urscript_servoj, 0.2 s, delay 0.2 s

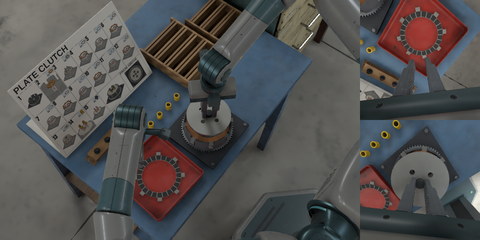R joints 115 11 -111 105 -70 70 -50, 521 26 907, 0 0 -100, -70 -72 0, 20. L joints 95 49 -88 106 -85 95 -80, 587 276 907, 0 0 -100, -67 74 0, 24. Torso joints 591. Camera 191 574 2140, 28 -34 -90, -77 -63 0
servoj([2.0001, 0.1947, -1.9329, 1.8356, -1.2153, 1.2171, -0.8681]) # right
rq_move(215) # right
servoj([1.6631, 0.8515, -1.5302, 1.8516, -1.4827, 1.6590, -1.4007]) # left
rq_move(207) # left
set_torso([0.591])

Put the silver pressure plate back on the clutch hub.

servoj([1.9931, 0.1941, -1.9379, 1.8392, -1.2249, 1.2112, -0.8633]) # right
rq_move(255) # right
